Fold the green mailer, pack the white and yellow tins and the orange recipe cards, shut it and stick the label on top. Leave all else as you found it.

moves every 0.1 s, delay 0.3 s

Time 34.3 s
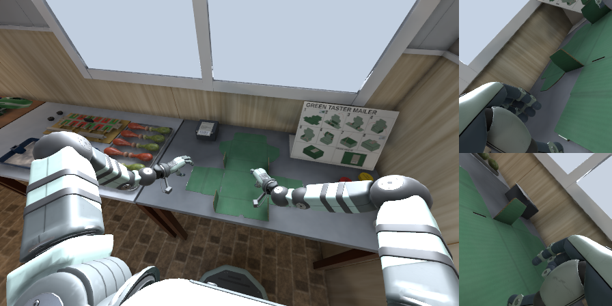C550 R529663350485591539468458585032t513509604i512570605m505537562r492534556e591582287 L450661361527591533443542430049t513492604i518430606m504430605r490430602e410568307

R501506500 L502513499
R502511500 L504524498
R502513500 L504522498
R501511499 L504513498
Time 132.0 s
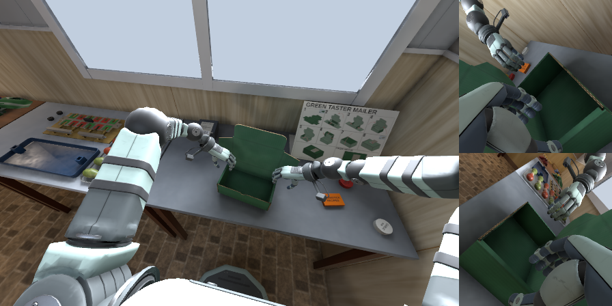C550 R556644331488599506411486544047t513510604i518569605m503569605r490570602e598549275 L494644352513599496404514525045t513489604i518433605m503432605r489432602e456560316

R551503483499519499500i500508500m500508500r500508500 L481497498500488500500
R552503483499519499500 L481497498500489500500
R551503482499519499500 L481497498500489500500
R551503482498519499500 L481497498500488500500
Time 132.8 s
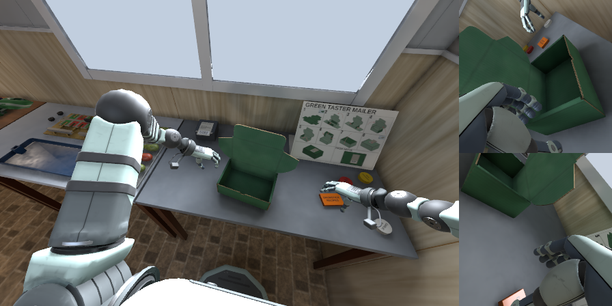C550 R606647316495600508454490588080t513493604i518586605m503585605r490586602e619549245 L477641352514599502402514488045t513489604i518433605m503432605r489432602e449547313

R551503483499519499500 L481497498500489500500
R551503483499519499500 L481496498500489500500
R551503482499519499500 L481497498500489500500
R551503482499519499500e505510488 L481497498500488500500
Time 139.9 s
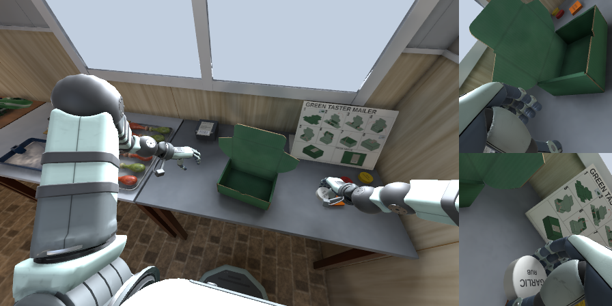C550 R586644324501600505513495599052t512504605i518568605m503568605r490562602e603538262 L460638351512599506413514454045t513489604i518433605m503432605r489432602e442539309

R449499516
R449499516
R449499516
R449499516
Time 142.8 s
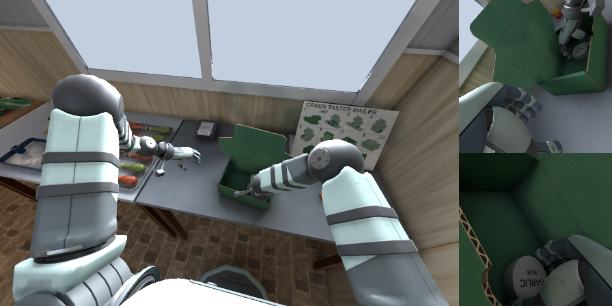C550 R528671342500600505512495599053t512503604i518568605m503568605r490562602e552564296 L460638351513599506413514454045t513489604i518433605m503432605r489432602e443539308

Rt500497500i500503500m500503500r500504500
Rt500493500i500509500m500508500r500508500
Rt501489499i500512500m500512500r500514500
Rt501490499r500515500
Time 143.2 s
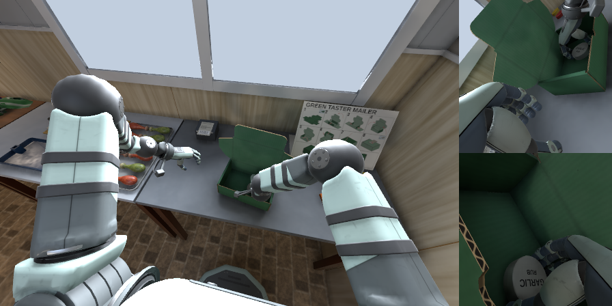C550 R528671342500600505512495599056t512502604i518570605m503570605r490564602e552564296 L460638351513599506413514454045t513489604i518433605m503432605r489432602e443539308

Rt501493499r500511500
Rt501499500
Rt500503501
Rt500505501
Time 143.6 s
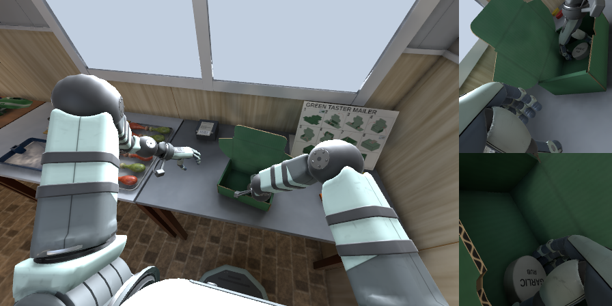C550 R528671342500600505512495599078t512491604i518582605m503581605r490579603e552564296 L460638351513599506413514454045t513489604i518433605m503432605r489432602e443539308

hold
R501497499
R501494500
R500486500t500501500
R500476499t500501500
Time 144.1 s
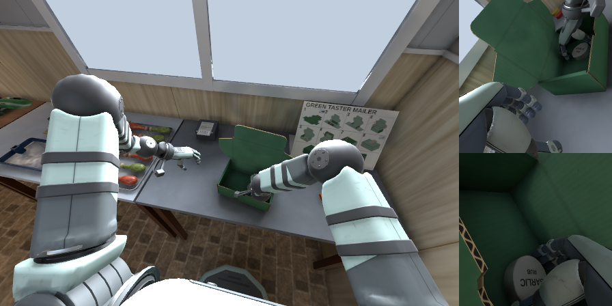C550 R528671342500600505512495599076t513494604i518582605m503582605r490582602e552564296 L460638351513599506413514454045t513489604i518433605m503432605r489432602e443539308

R501464498t500502500
R501456499
R501452499
R501454499
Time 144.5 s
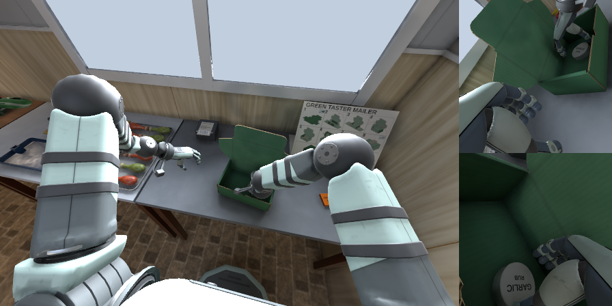C550 R527664342500600505512495599075t513495604i518582605m503582605r490582602e552559295 L460638351513599506413514454045t513489604i518433605m503432605r489432602e443539308

R501472499e507482491
R500491499e505497498
hold
hold
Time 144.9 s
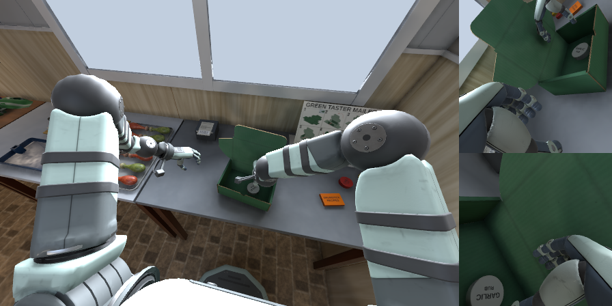C550 R527644343500600506512494599073t513497604i518582605m503582605r490582602e555543289 L460638351513599506413514454045t513489604i518433605m503432605r489432602e443539309

hold
hold
R501500498
R501500498
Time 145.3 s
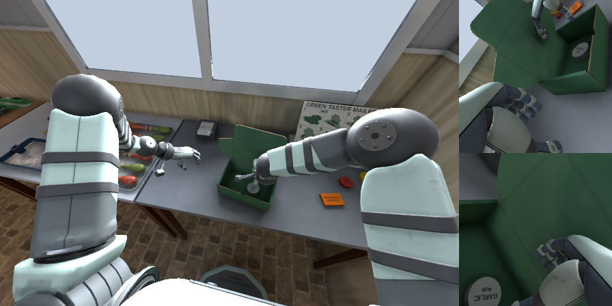C550 R527644343500600505512495599073t513497604i518582605m503582605r490582602e556542288 L460638351513599506413514454045t513489604i518433605m503432605r489432602e443539308

hold
R501499498
hold
R501499499
R510498492500499500500t500497500i500503500m500503500r500503500
R526496479501497500500
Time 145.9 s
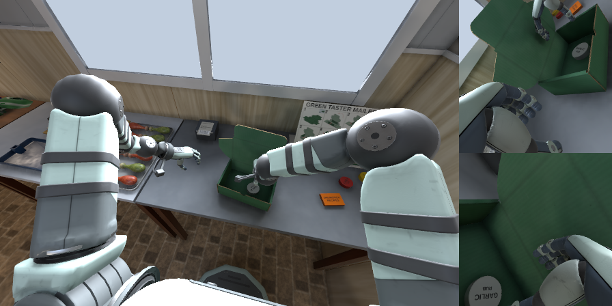C550 R528644342500600505512495599073t513497604i518582605m503582605r490582602e556542288 L460638351513599506413514454045t513489604i518433605m503432605r489432602e443539308

R538494471502496500500
R542494468502496500500
R542494467502496500500
R541494468502496500500
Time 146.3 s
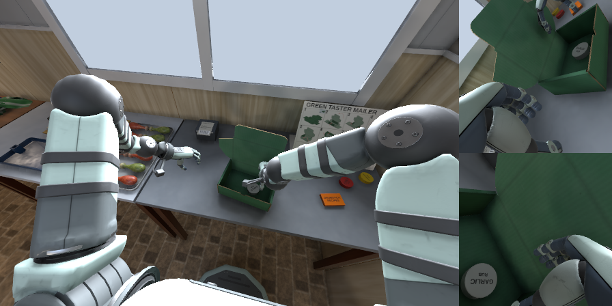C550 R535643337501600506509494599079t513494604i518585605m503585605r490585603e561539286 L460638350513599506413514454045t513489604i518433605m503432605r489432602e443539308

R539494469502495500500
R540494468502495500500
R541494468502496500500e565509453
R541495467502496500500e565515442
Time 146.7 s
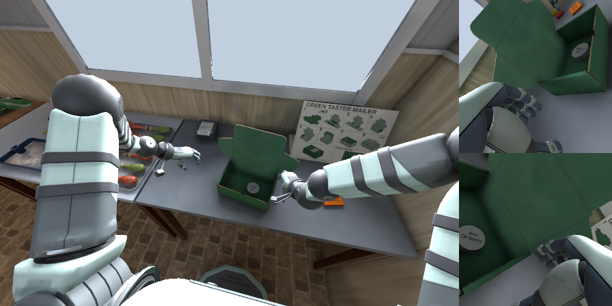C550 R555640322500599510501490599079t513494604i518585605m503585605r490585603e585533274 L460638351513599506413514454045t513489604i518433605m503432605r489432602e442539308

R530496475502496500500
R513498488
hold
R498500501
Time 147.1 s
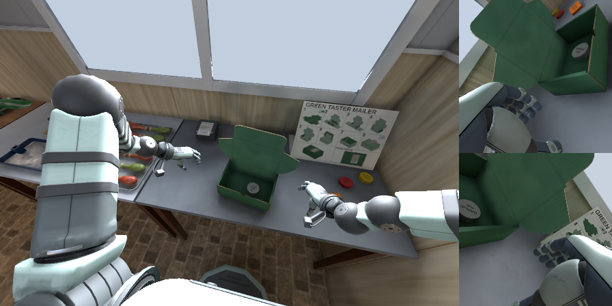C550 R570638311499599514496486599079t513494604i518585605m503585605r490585603e606537257 L460638351513599506413514454045t513489604i518433605m503432605r489432602e442539309

hold
hold
B501499500
B508495501
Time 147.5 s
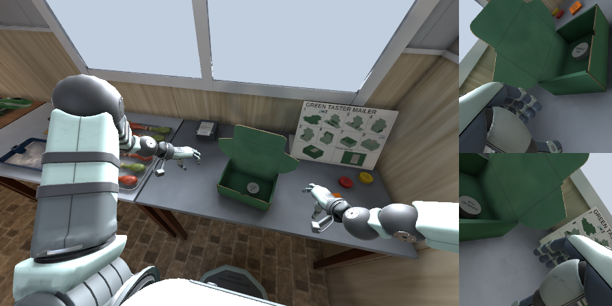C550 R572638310499599514495486599079t513494604i518585605m503585605r490585603e611539251 L460638351513599506413514454045t513489604i518433605m503432605r489432602e443540309

B520487503
B531479505
R505503504499500501500 B536475506
B533478506
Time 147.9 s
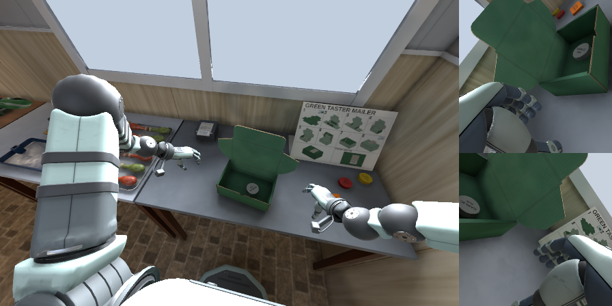C549 R572637310500599514495486599079t513494604i518585605m503585605r490585603e611539252 L460638352513599507413515454045t513489604i518433605m503432605r489432602e443540310

B523484504
hold
hold
hold
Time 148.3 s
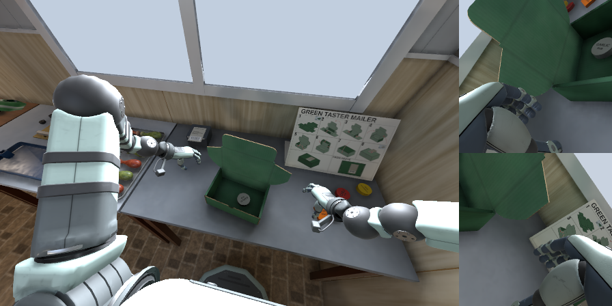C550 R571638309498599513495487599079t513494604i518585605m503585605r490585603e608539248 L459639350512599506412513454045t513489604i518433605m503432605r489432602e439540306

hold
hold
hold
hold
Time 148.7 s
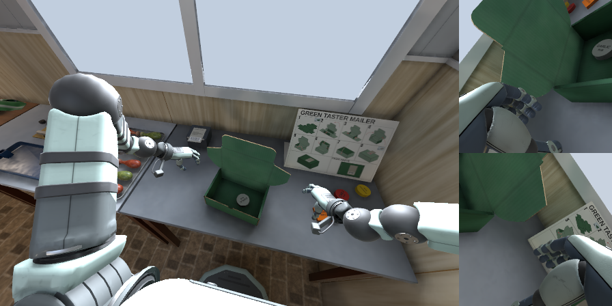C549 R572637310499599514495486599079t513494604i518585605m503585605r490585603e612539252 L460638351513599507413515453045t513489604i518433605m503432605r489432602e443539310

hold
hold
hold
R520503507499503500500
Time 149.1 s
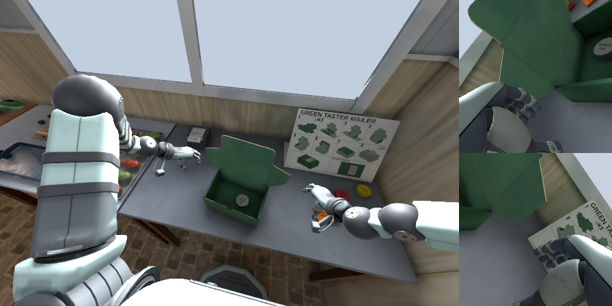C550 R571638309499599513495487599079t513494604i518585605m503585605r490585603e610539250 L460638351512599506413514454045t513489604i518433605m503432605r489432602e442540308

R541507515499506500500
R549508516499507500500
R549508515499508500500
R548507515499508500500
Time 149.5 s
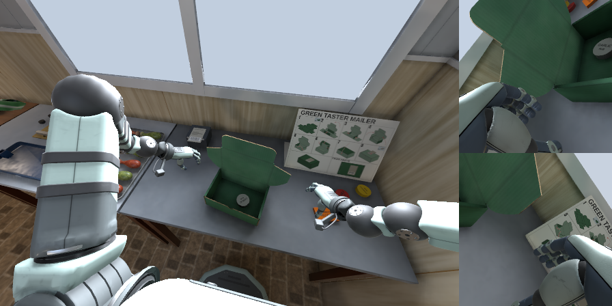C550 R578638312499599513498487599079t513494604i518585605m503585605r490585603e612539250 L460638351513599506413514454045t513489604i518433605m503432605r489432602e443539309

R546507515498507500500
R546507516498507500500
R547507516499508500500
R548508516499508500500e504514507
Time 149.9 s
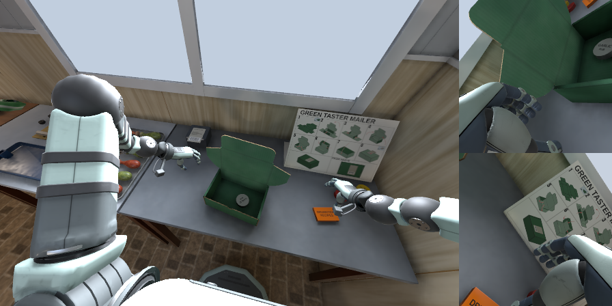C550 R599642319500599511509489599079t513494604i518585605m503585605r490585603e616543246 L460638351512599506413514454045t513489604i518433605m503432605r489432602e442539309

R547507515499507500500
R547507515499508500500
R546507516499508500500
R546506517499507499500
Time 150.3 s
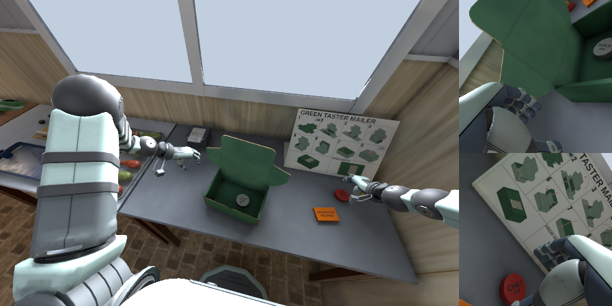C550 R620646327501600508520492598079t513494604i518585605m503585605r490585603e617548248 L460638351512599506413514454045t513489604i518433605m503432605r489432602e442539309

R546506516499507499500
R547506516499508500500
R544506515499507500500
R527503509500504499500
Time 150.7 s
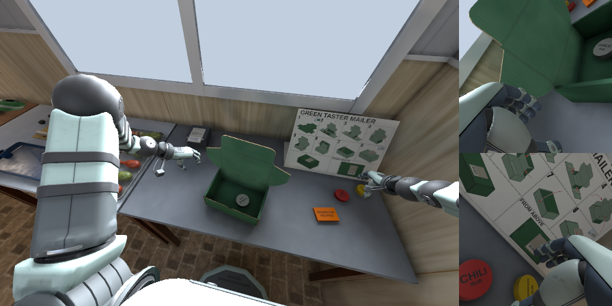C550 R641649334501600506531494595079t513494604i518585605m503585605r490585603e617555255 L460638351512599506413514454045t513489604i518433605m503432605r489432602e442539309

hold
hold
hold
hold
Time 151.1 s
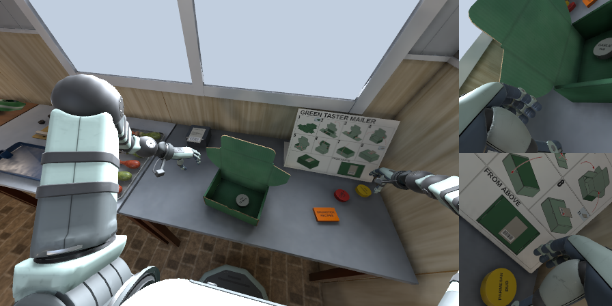C550 R655652339501600504539496592079t513494604i518585605m503585605r490585603e615566262 L460638351512599506413514454045t513489604i518433605m503432605r489432602e442539308

hold
R499499500
hold
hold
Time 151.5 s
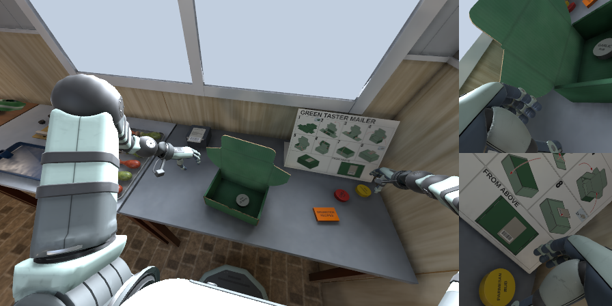C550 R656652339502600505539495592079t513494604i518585605m503585605r490585603e615566263 L460638351512599506413514454045t513489604i518433605m503432605r489432602e442539309

hold
R500512500500508500500t500501500i500499500m500499500r500499500
R502527502500514500500
R502534503500514499500
R502532502500511499500
